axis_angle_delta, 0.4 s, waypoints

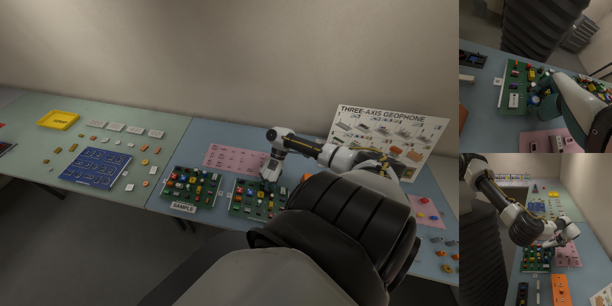R 197 -435 41, -17 0 -99, -21 98 3, 16, tips 16 31 124, 25 61 126, 6 62 125, -10 43 56, -22 41 51. Base. Head -41 52. Camera 47 -56 737, 47 -41 -79, -66 -75 0

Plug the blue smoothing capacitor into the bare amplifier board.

position: -0.1 0.0 -0.2; gripper: 2.3; thumb: 0.0 -0.3 0.0; index: 0.0 0.5 0.0; middle: 0.0 0.3 0.0; ring: 0.0 -0.1 0.1; little: 0.1 0.0 0.0
base: 0.0 0.0 0.0
